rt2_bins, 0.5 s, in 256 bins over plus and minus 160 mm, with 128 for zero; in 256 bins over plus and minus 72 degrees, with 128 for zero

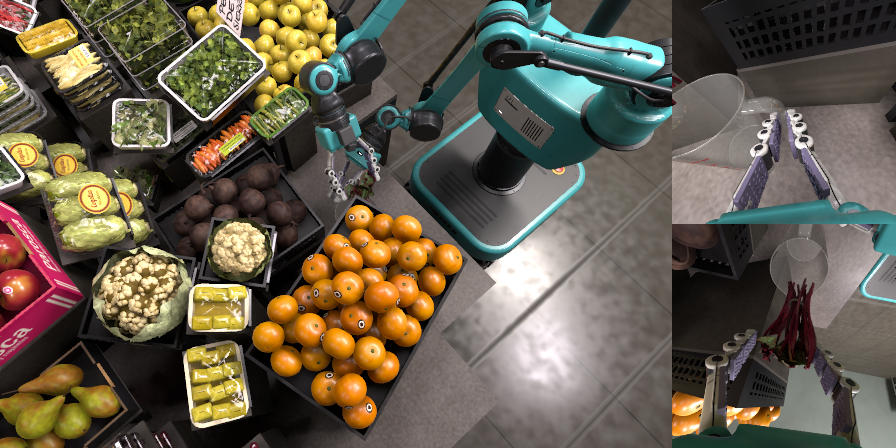R 624 -93 804, 10 63 -77, -99 10 -5, 79. L 621 -186 589, 84 14 -53, 16 -99 -1, 10. Camera 934 247 1737, -21 -30 -93, -77 63 -3

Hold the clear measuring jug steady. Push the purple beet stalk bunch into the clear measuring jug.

0 129 128 57 128 128 128 102 128 128 128 128 128 128 240
